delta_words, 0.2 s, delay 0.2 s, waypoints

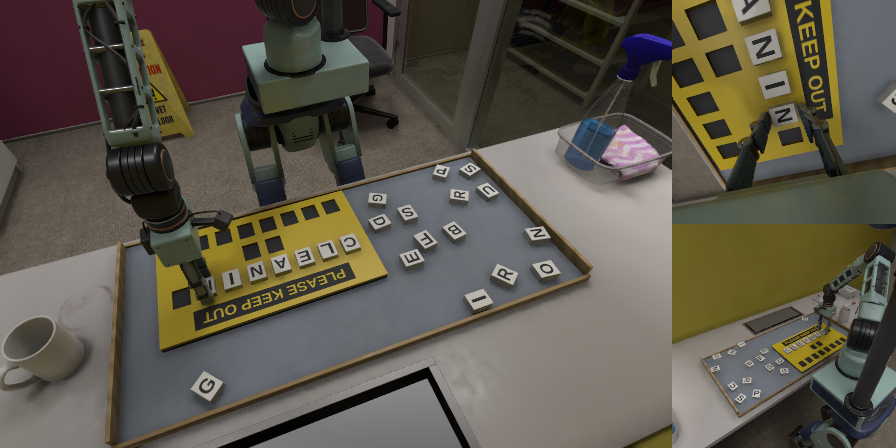R -277 598 393, 0 100 0, 34 0 -94, 49. Base. Camera 1400, -3 74 67, 100 4 0

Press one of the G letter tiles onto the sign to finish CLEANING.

R right 2 up 16 away 2 cw 1 close 1 B500500500
